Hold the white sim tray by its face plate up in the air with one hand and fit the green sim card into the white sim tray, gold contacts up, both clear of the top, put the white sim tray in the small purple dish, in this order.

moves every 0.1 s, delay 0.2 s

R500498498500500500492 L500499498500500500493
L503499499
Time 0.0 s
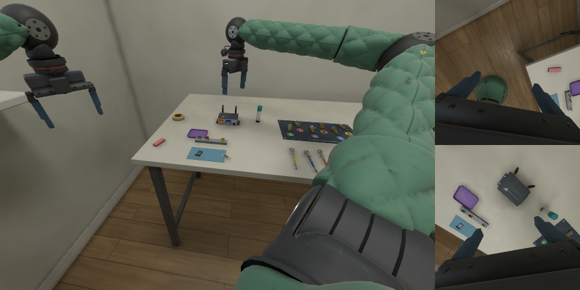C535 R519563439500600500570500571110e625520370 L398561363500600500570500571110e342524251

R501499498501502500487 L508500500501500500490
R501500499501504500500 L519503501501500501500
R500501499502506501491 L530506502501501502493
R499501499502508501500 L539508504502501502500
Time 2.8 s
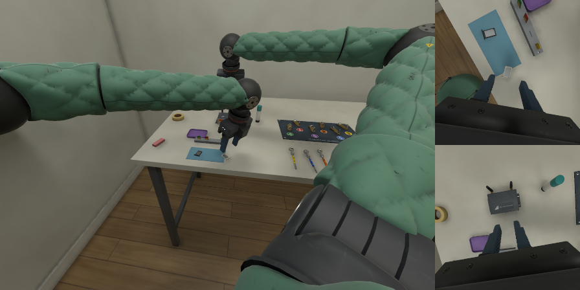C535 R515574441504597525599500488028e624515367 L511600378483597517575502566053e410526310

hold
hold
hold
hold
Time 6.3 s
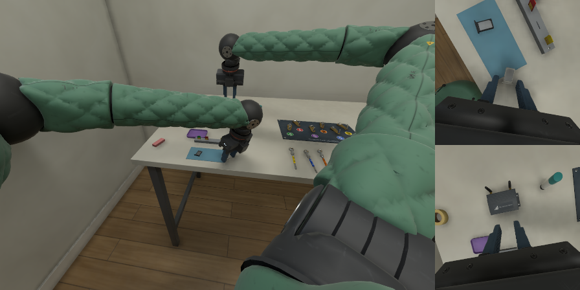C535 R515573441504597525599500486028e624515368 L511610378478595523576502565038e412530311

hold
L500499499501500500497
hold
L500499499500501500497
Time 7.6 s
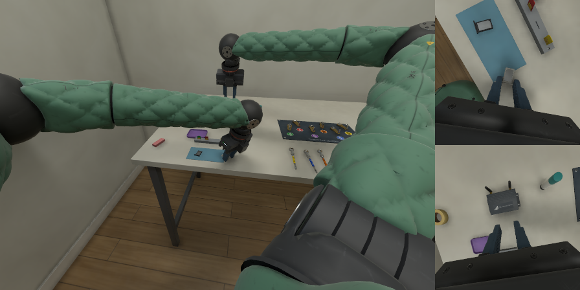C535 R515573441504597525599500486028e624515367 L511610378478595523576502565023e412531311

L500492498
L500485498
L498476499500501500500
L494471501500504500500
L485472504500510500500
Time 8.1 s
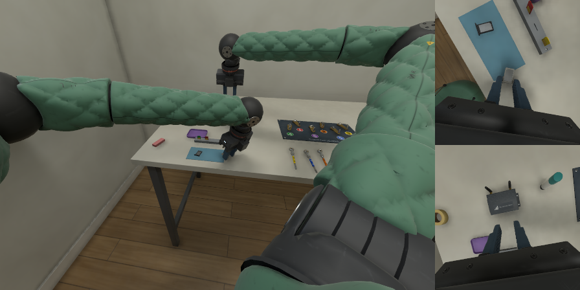C535 R515573441504597525599500486028e624515367 L511606378478595523576502564023e411528310

L475478507500517500500
L463481510499524500500e466501486
L455481512499530500500e457504481
L453481513499532500500e457508480
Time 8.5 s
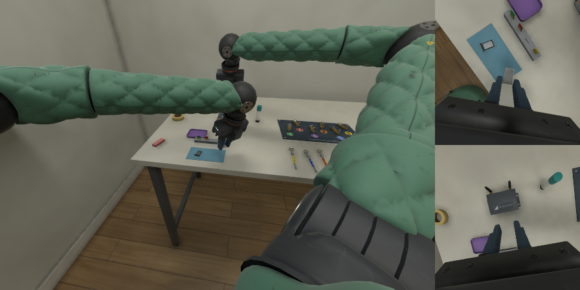C535 R515573441504597525599500486028e624515367 L503596381483595527587502548023e399525305

R500498498 L452481514499532500500
R498499496 L452480513499533500500
R495500493 L453481512498533500500
R488503486 L450480513498533501500
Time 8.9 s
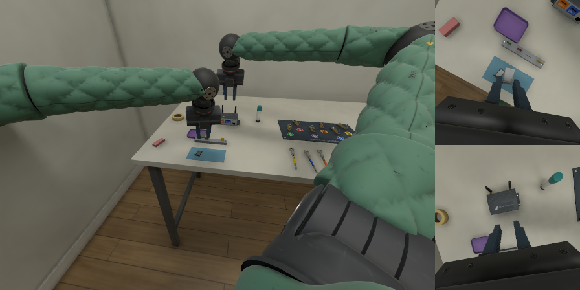C535 R515573440504597525599500486028e625515368 L483588387497595530600502503023e380529295

R480507479 L452480512499533500500e475516485
R472510471 L452481512499533500500
R467512466 L452480512499533500500
R464513463 L452481511499533500500
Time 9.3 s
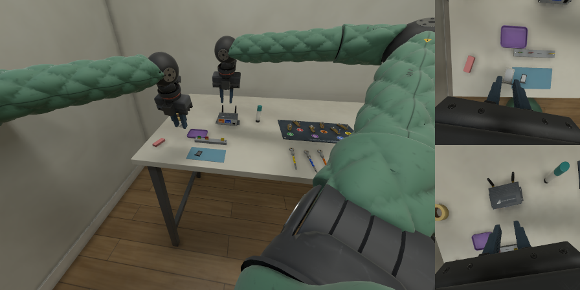C535 R508577434504597525599500486028e620511369 L461580393511596525589502455023e367535287

R463513463 L452481511499532501500
R463513463500500501500 L455482509500529501500e499508501
R465513464 L463484507500525500500e502505503
R471514469 L474488505500518500500e505504506
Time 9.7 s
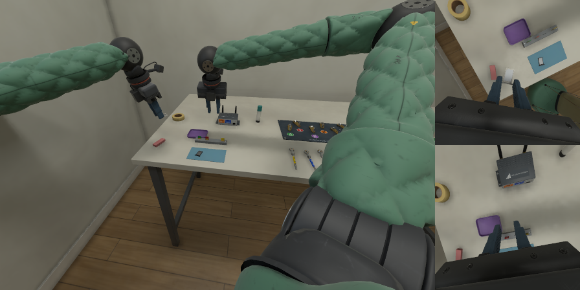C535 R493583419504597526599499486028e608501373 L441573399521597515558500419023e363540284

R479515478 L485492503500511500500
R487521486 L493495501500506501500
R494525493
R498522496
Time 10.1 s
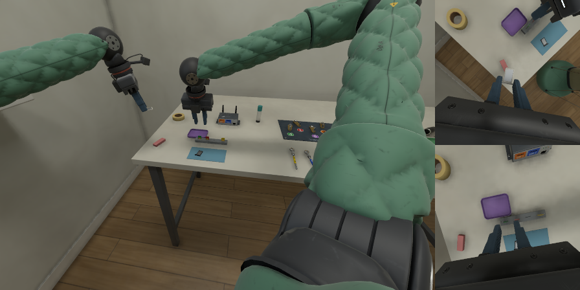C535 R482590408504597526599500486028e597495376 L431568401525596510537500407023e364540284

R500514498
R500506498
hold
hold
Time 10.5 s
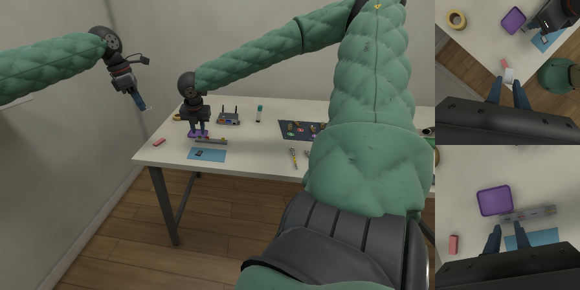C535 R481599407504597525599500486028e595496378 L431568401524597509536500407023e364540284

hold
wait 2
R501498499
R501498500
L501499499
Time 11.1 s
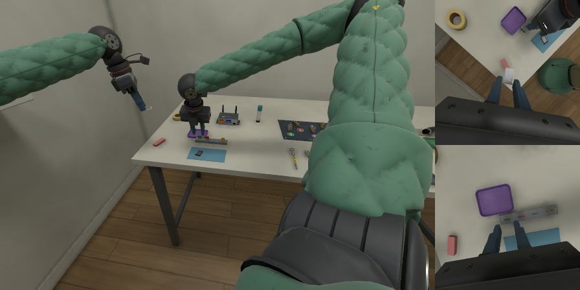C535 R481599407504597525599500486028e595496378 L431568401524597509536500407023e364540284

hold
hold
L500498498
hold
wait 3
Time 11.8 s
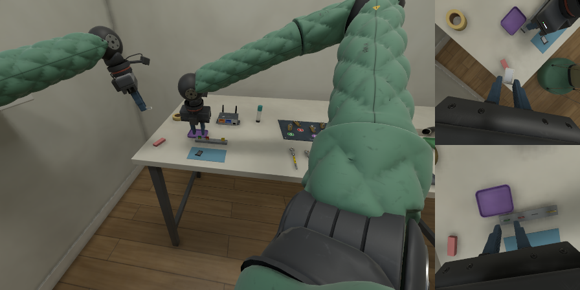C535 R481599407504597525599500486028e595496378 L431568401524597509536500407023e364540284

R500501499500500500497
R500504500500501500496
R500508500
R500510500500501500497
R500509499
R500507499
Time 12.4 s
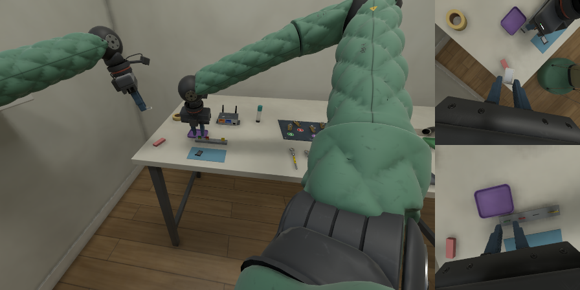C535 R481602408504597525599500485020e593497380 L431568402524597509536500407023e364540284

R500504499
R500502499
hold
R501499498
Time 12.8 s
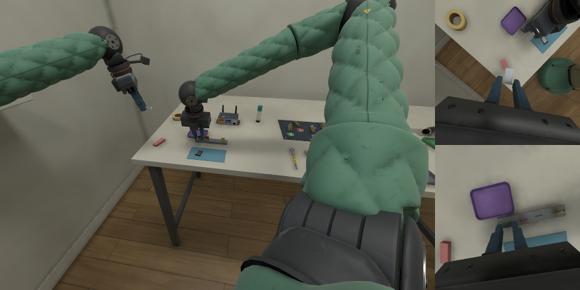C535 R481606408504597525599500484021e592498381 L431568401524597509536500407023e364540284

hold
hold
hold
hold
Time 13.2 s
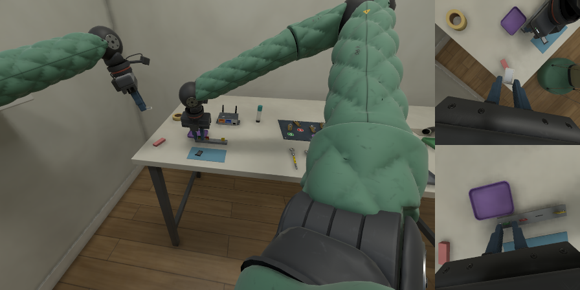C535 R481606408504597525599500485021e593498381 L431568401524597509536500407023e364540284

R500498498501500500497
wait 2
R500498499500501500497
hold
R500498499500500500497
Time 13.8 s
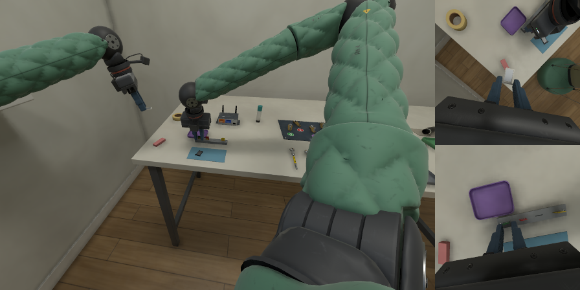C535 R481606407504597526599500484015e592498381 L431568401524597509536500407023e364540284

hold
hold
R500498499500500500496
R500499499500500500509
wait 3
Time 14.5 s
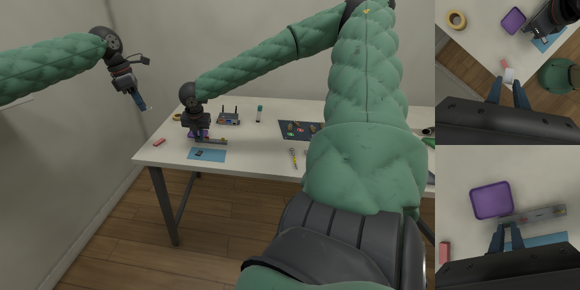C535 R481606408504597525599500484015e592498381 L431568402524597509536500407023e364540284

hold
R501495499
R501490499
R500480498 L501498498
R499470498 L502498498
R499465498498501501500 L505498498
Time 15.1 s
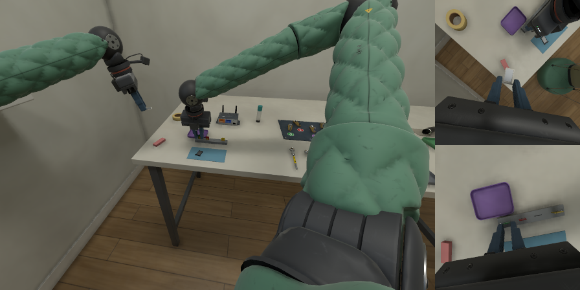C535 R481602407504597525599500484015e594497379 L431569401524597509536500407023e364540284

R499467498496503503500 L507498498
R497475498492507507500 L509498498499500500500
R495481498487510511500 L509498498
R493483498484512515500 L510499499
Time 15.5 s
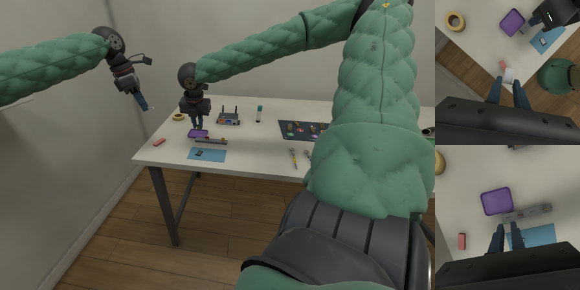C535 R480589407500598519598505479015e600497377 L434568401524597509536499407023e365540286

R491481498481515517500 L510499499500500499500
R490479497480516518500 L510498498
R490477497479516518500 L509498497
R490476497479516519500 L510498497
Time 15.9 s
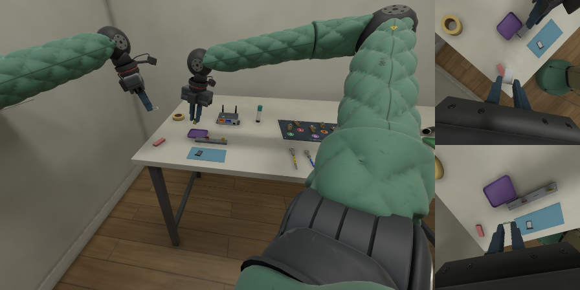C535 R476582407477597495588518456015e610511377 L438568401525597508536499407023e366540286

R490476498479516519500 L511499498499501500500
R490477499479516518500 L511499498
R491476500480515518500 L509499498e508501507
R490475499480515518500 L508498498500500499500e508499507
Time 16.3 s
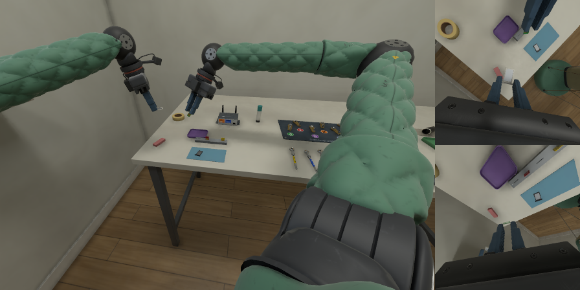C535 R472572407448582475568521430015e619529378 L443569401525597507536498407023e368540288

R490476499480515518500 L510498497e508502507
R488480499483514516500 L509498497
R485486497487511513500 L508498498
R479493493491507508500 L505498499
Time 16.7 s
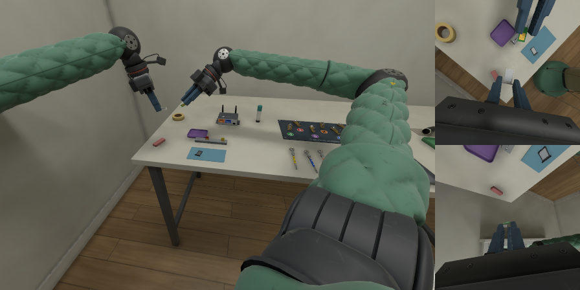C535 R467563407424557469546513412015e625545377 L446569400525596507536497407023e369539289

R476500490495504505500 L503499498
R476503489 L501498498
R479505490
R485503492500500500500
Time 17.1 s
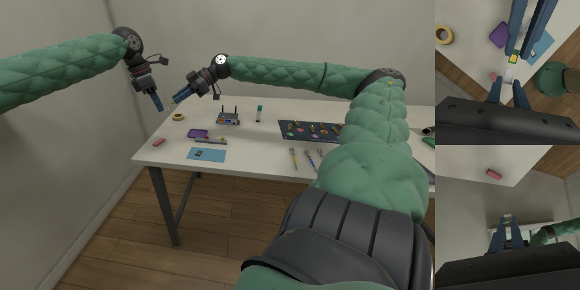C535 R457562404417547470538509408015e622539378 L448569400526596507536497407023e370539289

R492501494 L500499499499500500500
R497499496
L501498498500500500500
L500498498
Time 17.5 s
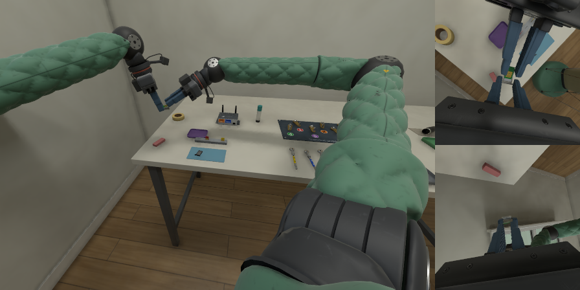C535 R453564402417547470538508408015e618534380 L448569401526596506536496407023e370539290

hold
hold
hold
hold
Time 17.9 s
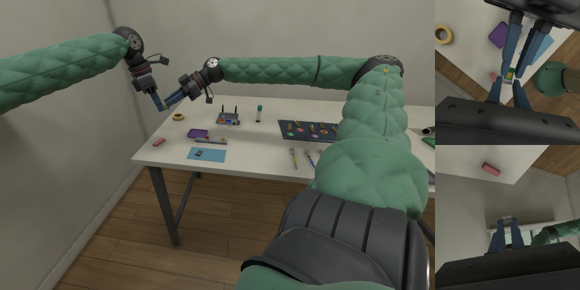C535 R453564402417547470538508408015e618534380 L448569400526596506536497407023e370539290

hold
hold
hold
R502498498
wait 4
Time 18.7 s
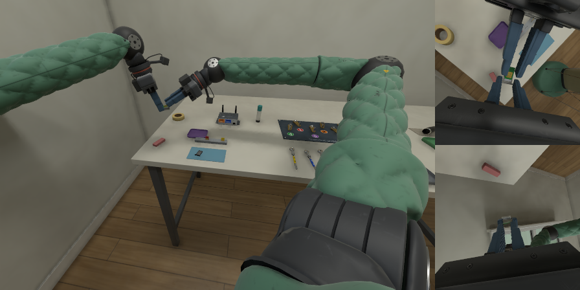C535 R453564402417547470538508408015e619534379 L448569400526596506536497407023e370539290

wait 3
R499500498501498497500
R498502498502496495500
R498502498501497496500
R499501498
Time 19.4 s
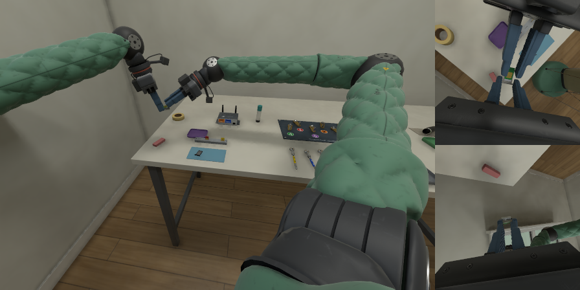C535 R452565402420551468541508409015e616530380 L448569400526596506536497407023e370539290

R500500498
hold
R500499498
hold
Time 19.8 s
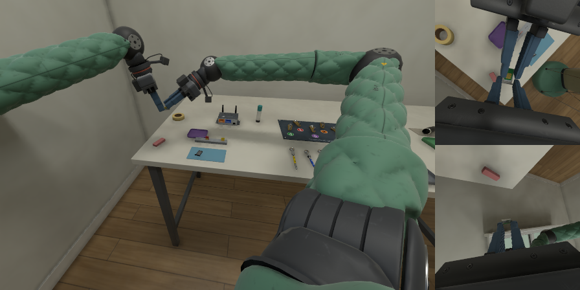C535 R452566402421552467542507410015e616529380 L448569400526596506536497407023e370539290

R500498497
R500498497
hold
R500499497
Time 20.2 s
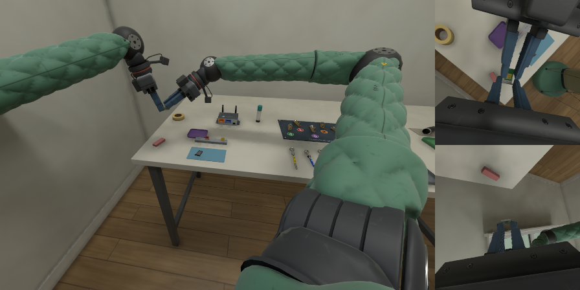C535 R452566402421552468542508410015e616529380 L448569400526596506536497407023e370539290

R500499497499500499500
R500498498497501498500
R499498498496501498500
R499499498496501499500
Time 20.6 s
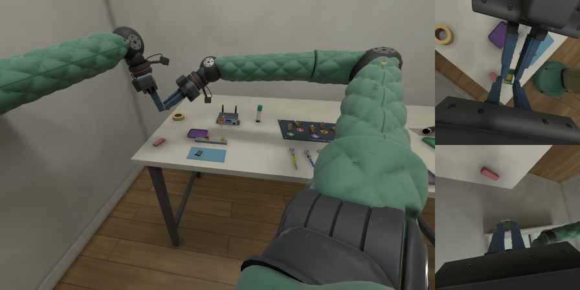C535 R452566401421552467542505409015e615528381 L448569400526596506536496407023e370539290

R500499498497501499500e494503505
R500499498497500499500e496505505
Re494503505
hold
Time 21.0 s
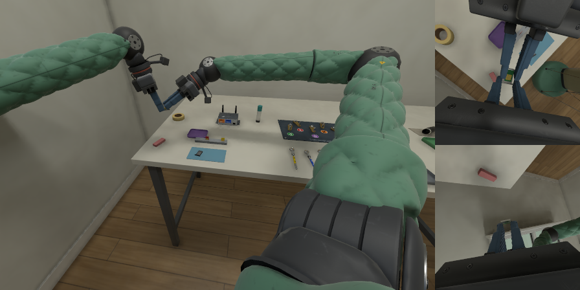C535 R451566402422552465541500409015e614529381 L448569400526596506536497407023e370539290

R500498498
hold
hold
R500499498500500501500
R501499498500500502510
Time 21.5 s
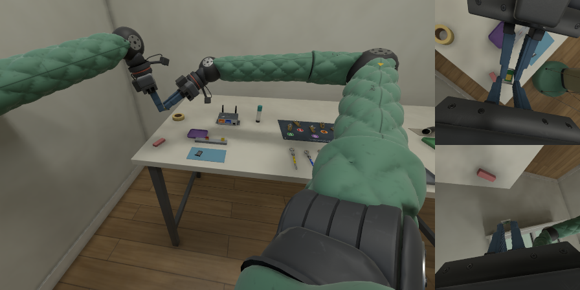C535 R451566402422552465541499409015e614530381 L448569400525596506536497407023e370539290

R501498498499500501506
hold
R500498498500500500500
hold
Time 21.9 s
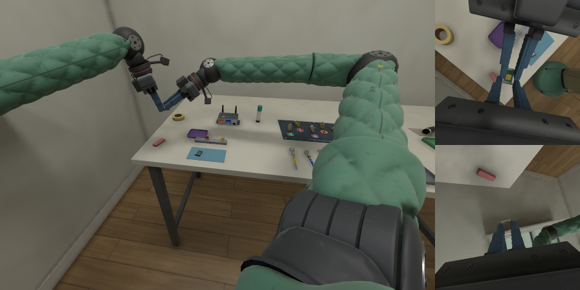C535 R451566401421550464541499409021e615531381 L448569400526596506536497407023e370539290

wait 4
R500498498
R499498498
hold
hold
hold
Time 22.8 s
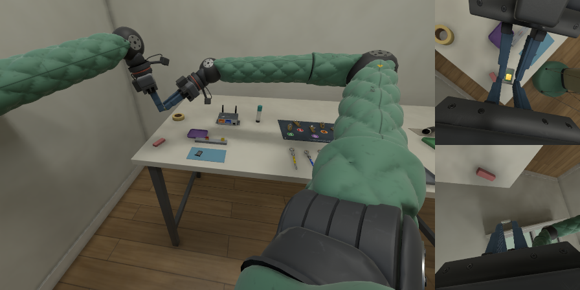C535 R451566401421550464541499409021e614531382 L448569400526596506536497407023e370539290

R507495501
R514492504500500500509
R521489507
R526486511501500500519
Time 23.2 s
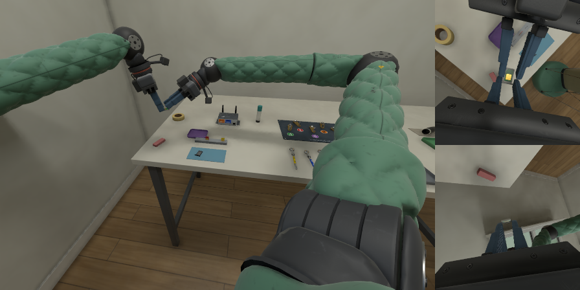C535 R454565403421550464541499409021e617533381 L448569400526596506536497407023e370539290

R529484515
R531482519500500500509 L502499500
R535480522 L507502504
R540477526500500500509 L513505509
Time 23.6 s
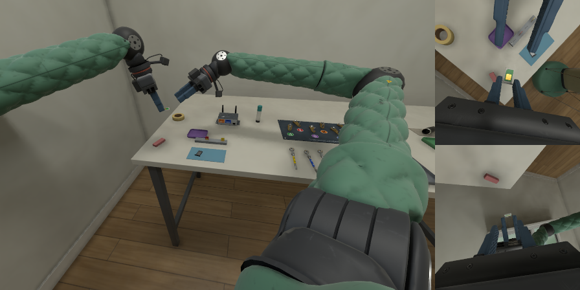C535 R465559409421550465541500409049e624544378 L448569401526596506536497407023e370539290

R542476527 L521508516501500500500
R542476527 L528511522e532507524
R538478524 L533513526502499501500e539507528
R532480520 L536514528e544508529
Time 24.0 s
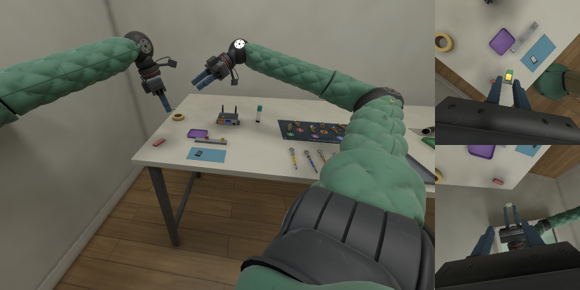C535 R483550422421550465540500408058e628558375 L457573408526596507535497407023e378541296

R522485513 L534516526e544510527
R513490507500500500503 L531518523502500500500e540512523
R505495502 L525522519e535515520
L517526513e526518514
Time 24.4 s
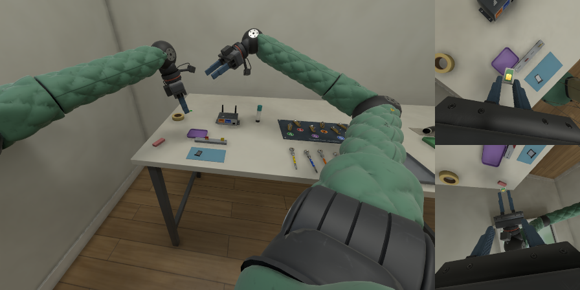C535 R493544429421550465540500409061e629561374 L471580420525597508536499407023e394543306

L509531506
L503533501
L500531499
L500527498
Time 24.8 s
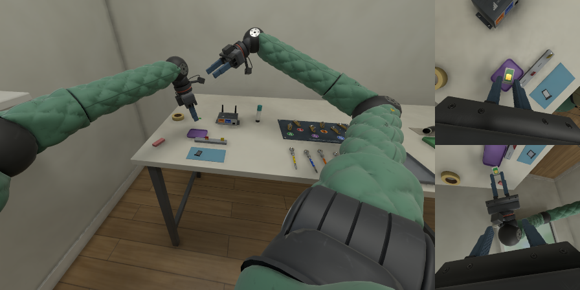C535 R493544429421550465540499408061e629561374 L476594424525596509536499407023e398551309

R501498498 L500518498e507512504
L500510499
L500503499
L500500498
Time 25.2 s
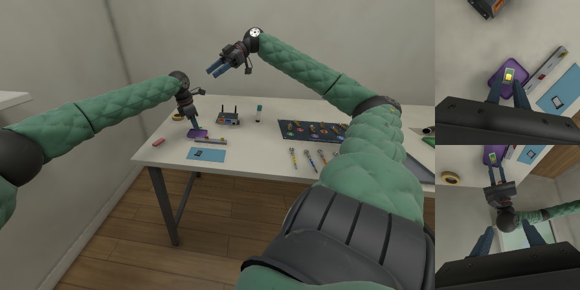C535 R494544429421550465540499409061e629561374 L476603424525596509536500407023e398555309

hold
hold
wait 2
L500502499
L500506499
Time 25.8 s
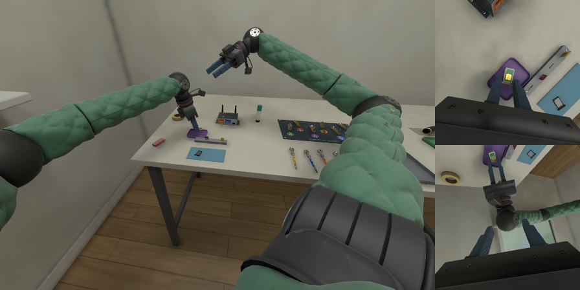C535 R494544429421550465540499409061e629561374 L476604424525596509536500407023e398555309

L500509498
L500510498
L500507499
L500502499
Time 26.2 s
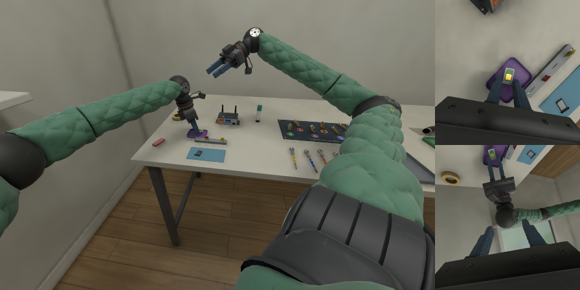C535 R494544429421550465540499409061e629561374 L476608423525596509536500407023e397558309

hold
L500499498500500500508
hold
L500498499
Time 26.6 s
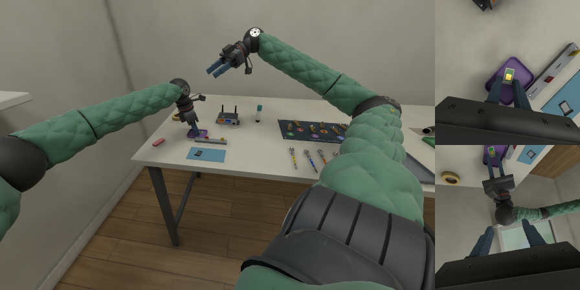C535 R494543429421550465540500409061e629561374 L476609424525596509536500407023e397559309

hold
hold
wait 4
L500492498
L500485498500500500511
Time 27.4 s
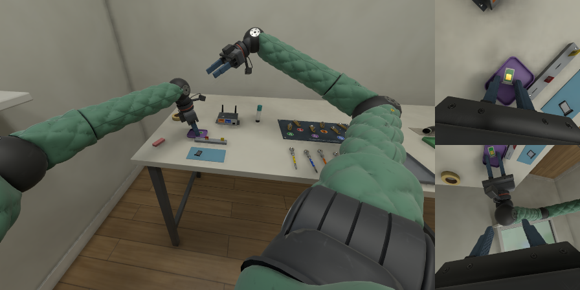C535 R494544429421550465540499409061e629561374 L476609424525596509536499407031e398559309

L500479499
L500475499500500501521e511488504
L500469498e511484504
L500462498501500500507e510484504
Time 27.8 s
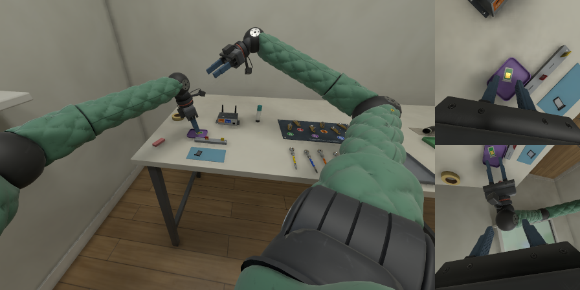C535 R494544429421550465540499409061e629561374 L476601424524597509536500407053e398554309

L500461499e512485505
L500462499e512485503
L501472498
L500483498
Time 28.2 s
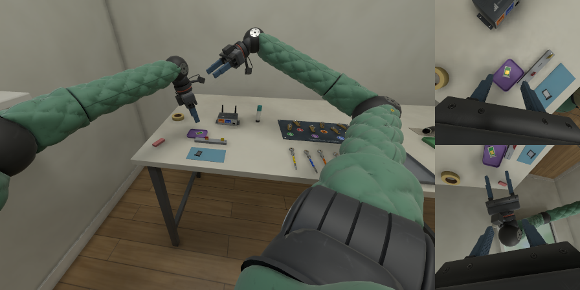C535 R494544429421550465540500409061e629561374 L476586424524597510536500407060e399545309

L500491499
hold
hold
hold
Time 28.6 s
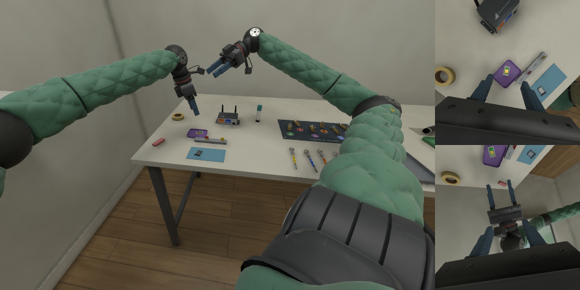C535 R494543429421550465540499409061e629561374 L476581424524597510536500407060e400543309

hold
hold
hold
hold
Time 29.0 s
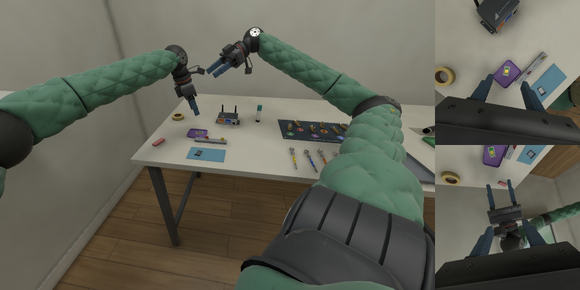C535 R494543429421550465540499409061e629561374 L476581424524597510536500407060e400543309

hold
hold
